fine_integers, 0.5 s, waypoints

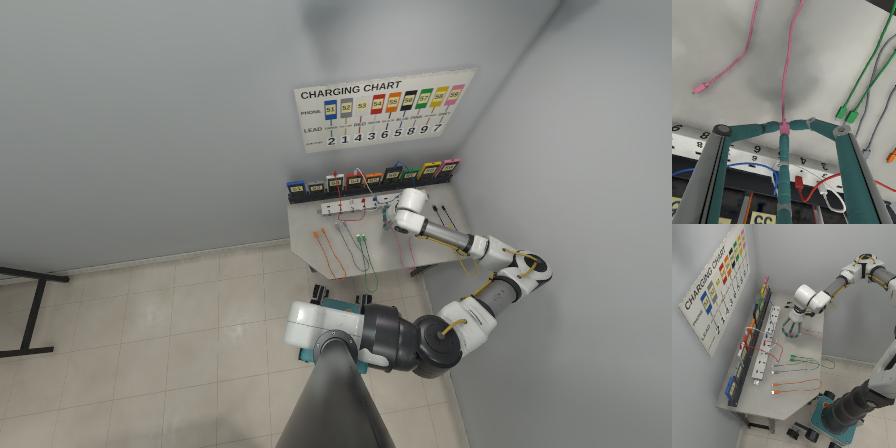R 476 -131 60, 14 11 -98, -17 98 9, 14, tips 0 -13 199, 13 7 199, -10 6 198. Base. Camera 37 3 1080, 35 8 -93, 20 -98 0
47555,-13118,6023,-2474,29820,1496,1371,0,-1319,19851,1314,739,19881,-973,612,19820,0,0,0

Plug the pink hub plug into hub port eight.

55255,-24373,6568,1963,29857,1083,81,0,-771,19669,651,-18,19571,-795,587,19784,-3,9,0
